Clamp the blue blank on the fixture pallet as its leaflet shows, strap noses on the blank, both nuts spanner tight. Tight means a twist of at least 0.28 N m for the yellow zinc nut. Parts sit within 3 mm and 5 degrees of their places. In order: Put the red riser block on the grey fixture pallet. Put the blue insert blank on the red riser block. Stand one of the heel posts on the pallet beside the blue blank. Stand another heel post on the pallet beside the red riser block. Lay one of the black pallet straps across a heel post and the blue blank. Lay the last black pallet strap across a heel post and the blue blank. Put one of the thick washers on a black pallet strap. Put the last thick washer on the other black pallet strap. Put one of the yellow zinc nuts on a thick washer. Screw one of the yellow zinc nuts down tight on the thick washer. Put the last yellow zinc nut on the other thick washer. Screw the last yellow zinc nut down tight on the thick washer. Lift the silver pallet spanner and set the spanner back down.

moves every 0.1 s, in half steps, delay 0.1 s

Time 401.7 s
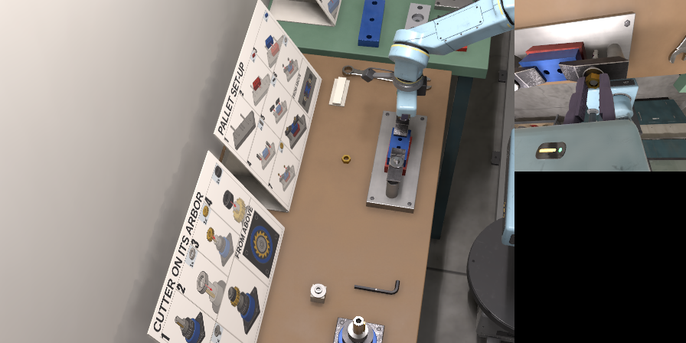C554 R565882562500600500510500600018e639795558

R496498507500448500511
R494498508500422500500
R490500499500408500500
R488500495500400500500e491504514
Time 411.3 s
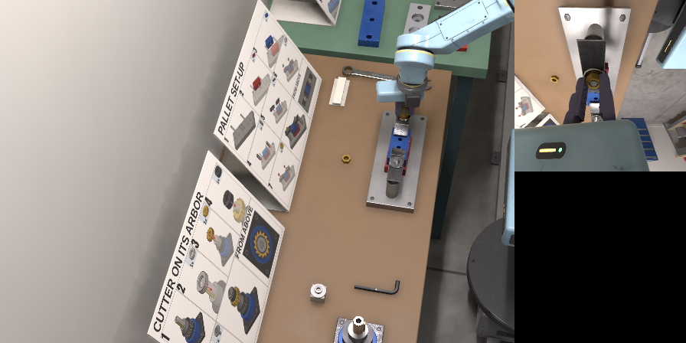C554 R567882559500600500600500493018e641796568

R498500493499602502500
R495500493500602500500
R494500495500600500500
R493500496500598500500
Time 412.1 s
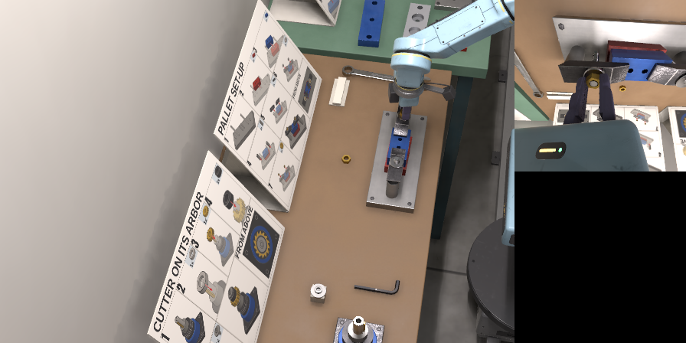C554 R565882557500600500496500400018e639796564

R493500505500602500500
R495498506499604502500
R496498507499602502500
R497498510500604500500
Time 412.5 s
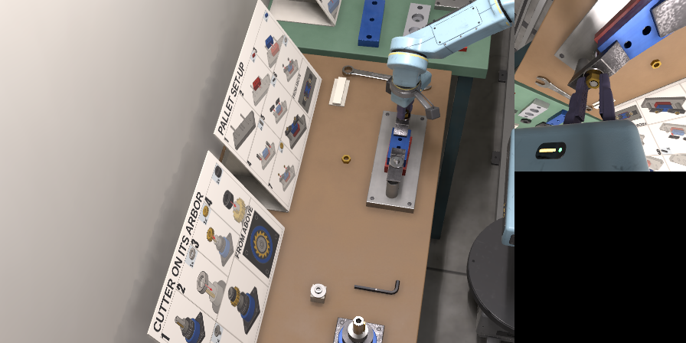C554 R563882558500600500428500431018e637796562

R499498510500604500500
R499498510500604500500
R502498510500602500500
R504498511500602500500
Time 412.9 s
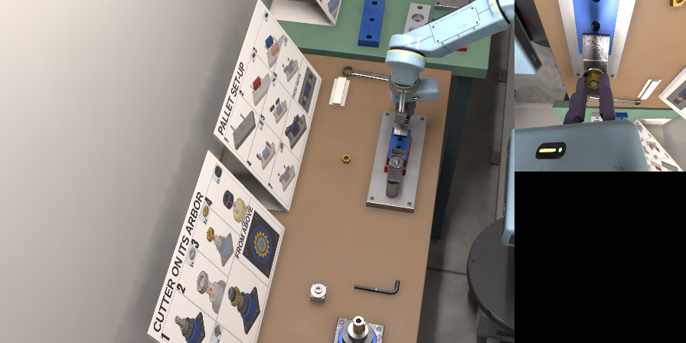C554 R562882559499600500400499503018e637796561

R505498509500604500500
R508498509500604500500
R509498508499602502500
R510498506499602502500
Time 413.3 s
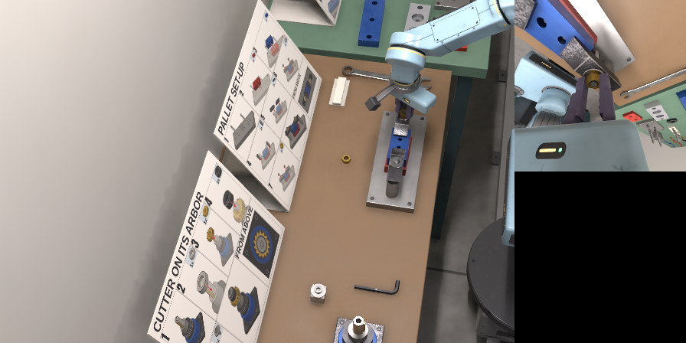C554 R563883561500600500432500573018e637796559

R510498503500594500500
R510498503500580500500
R509498502500558500500
R506498502498530499500
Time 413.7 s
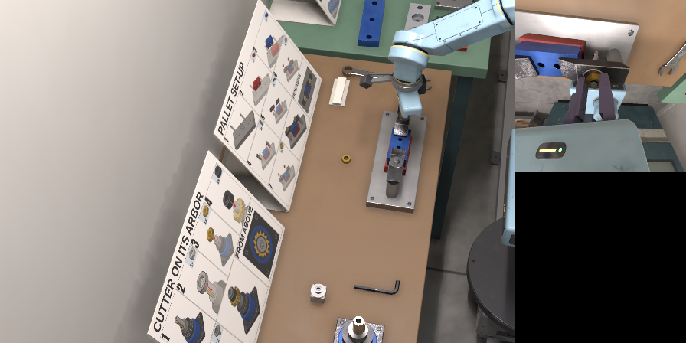C554 R564883562499600500496500600018e639796558

R504498501
R504498501500502500500
R504498501500500500500
hold
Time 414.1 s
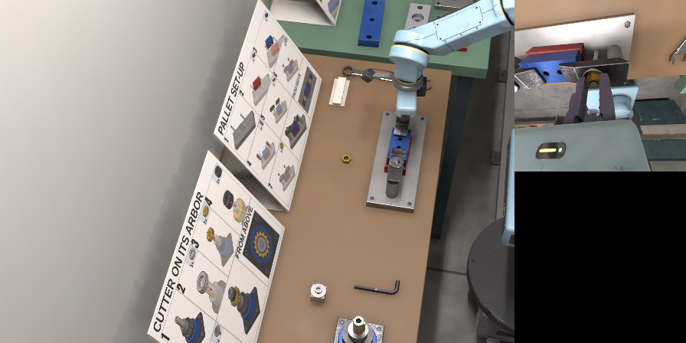C554 R565883562499600500510500599018e639796558

R503498503500492500515
R500498506500472500511
R498498509500448500500
R492500504500422500500
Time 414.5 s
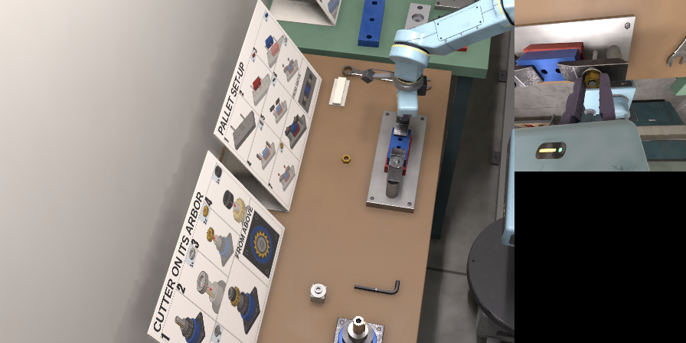C554 R565882562499600500502500600027e639796558

R488502498501406498500
R488500495501400498500
R491500492500398500500
R492500491500398500500e494502513
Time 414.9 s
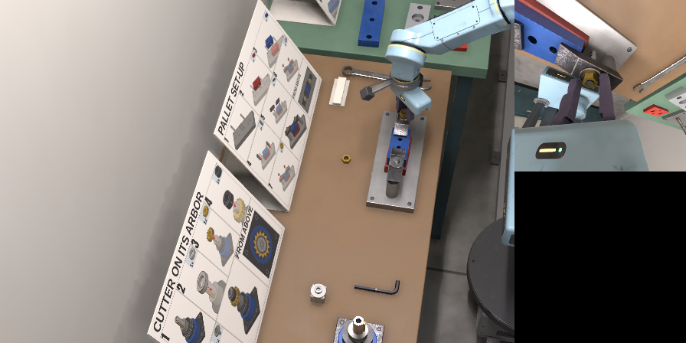C554 R563882562500600500439500579029e637796559

R493502489500396500500
R496502489500396500500
R499500486500396500500
R500498487501396498500
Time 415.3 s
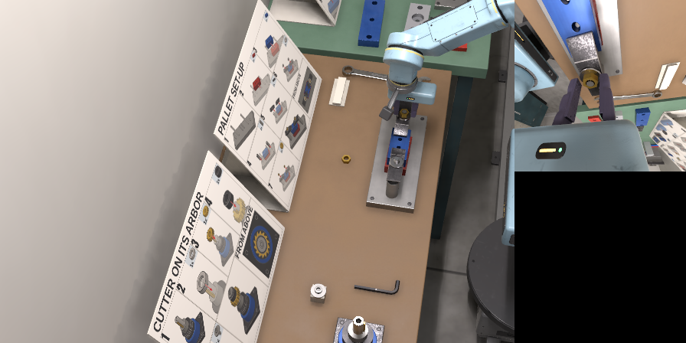C554 R561883560499600499401499513029e636797562

R503500490501396498500
R506500490500396500500
R508500491500396500500
R509500492500396500500
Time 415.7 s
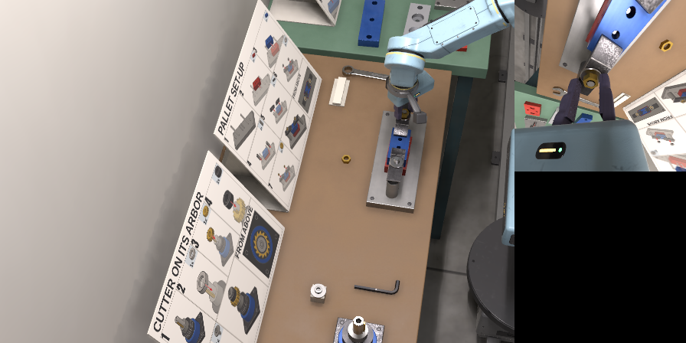C554 R562882557500600500421500438029e636797563

R512500495500400500500
R511500496500400500500
R511500499500402500500
R512500502500402500500
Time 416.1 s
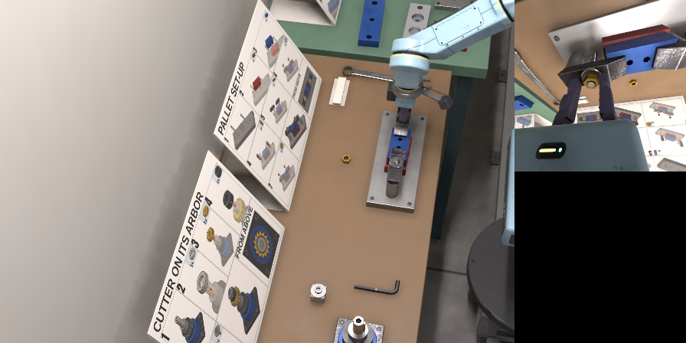C554 R564882556500600500488500401029e638796564

R513500503500402500500
R510500503500404500500
R508500506500404500500
R508500509500406500500
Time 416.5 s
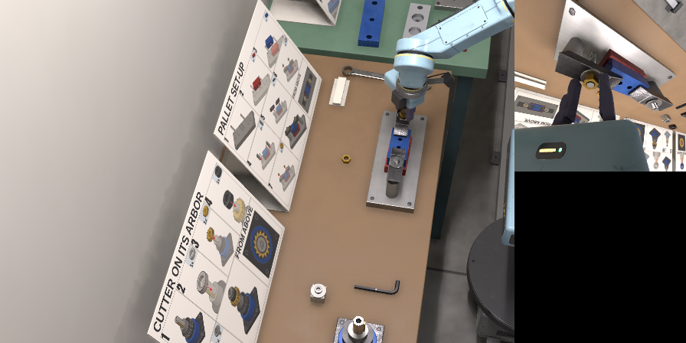C554 R567882557500600500559500419029e640795565

R507500511500406500500
R505500509500406500500e506500515
R501500511500404500500
R498500512500408500500
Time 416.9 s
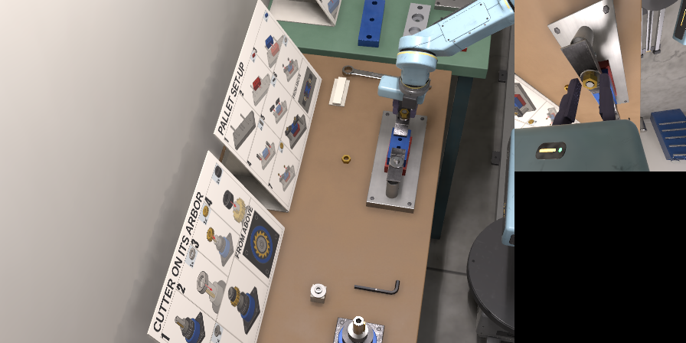C554 R568882559500600500598500478029e641795567

R495500506500422500500
R493500505500440500471
R493500502500466500500
hold
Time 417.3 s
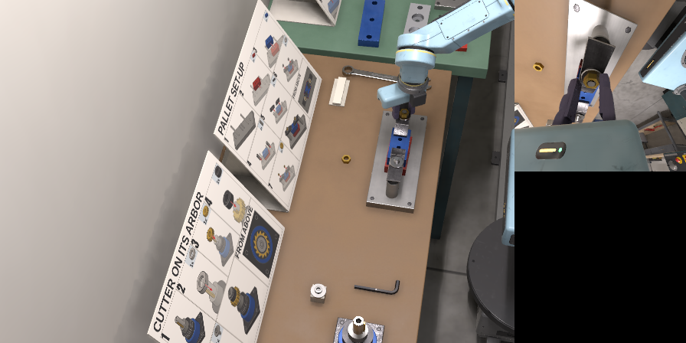C554 R567882560500600500593500537028e641796569

hold
hold
hold
hold
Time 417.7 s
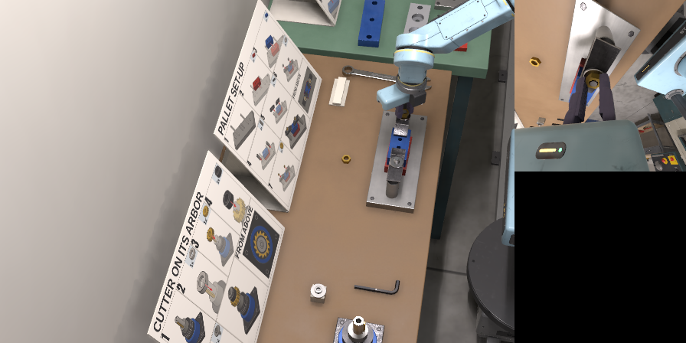C554 R567882560500600500591500542018e640796570

hold
R501500498500524500500
R503500497500550500500
R502500494499574502500
R502500494499590502500
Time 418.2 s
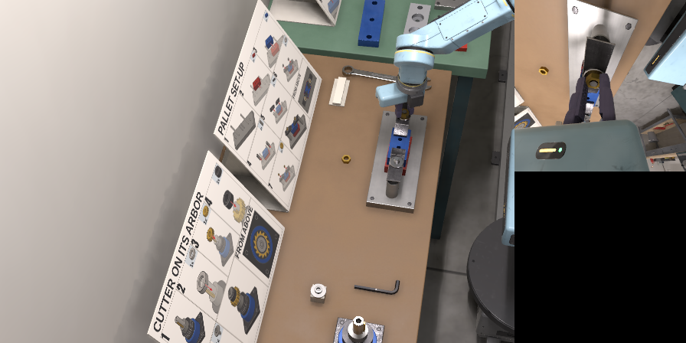C554 R567882560500600500598500518018e640796569

R501500493500598500500
R498500493500600500500
R497500495500600500500
R497500495500598500500
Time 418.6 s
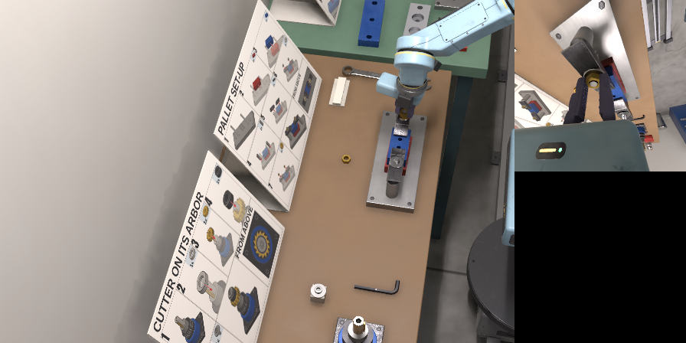C554 R566883558499600500584500446018e640796567

R495500496500600500500
R494500498500600500500
R493500499500600500500
R494500500500598500500
